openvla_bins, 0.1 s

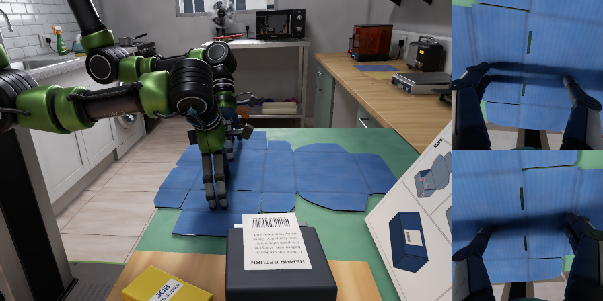R -8 74 691, 19 92 35, -12 38 -92, 120, tips 0 -69 145, 12 68 147, -12 67 147. L 19 -14 897, 19 91 37, -12 40 -91, 121, tips 0 69 146, 12 -68 147, -12 -69 146. Base. Camera 351, -5 -92 -38

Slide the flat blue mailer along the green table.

127 124 126 128 128 128 245 128 128 128 128 128 128 128 128 128 128 124 126 128 128 128 212 128 128 128 128 128 128 128 128 128 128 128 128
